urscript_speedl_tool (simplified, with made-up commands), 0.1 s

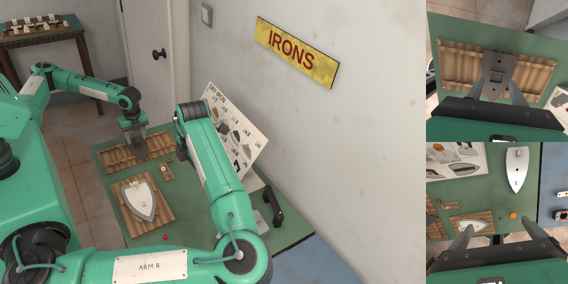R -34 672 609, 0 100 0, 52 0 -85, 110. L -294 874 980, 0 100 1, 87 0 50, 55. Base. Camera 936, 3 67 74, 100 -4 0

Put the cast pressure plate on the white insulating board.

right: speedl(in_tool([0.000, 0.000, 0.000, 0.00, 0.00, 0.00]), a=5)
right: rq_move(0)
left: speedl(in_tool([-0.005, -0.003, 0.080, 0.00, 0.00, 0.00]), a=5)
left: rq_move(127)
set_base([0.000, 0.000, 0.00])
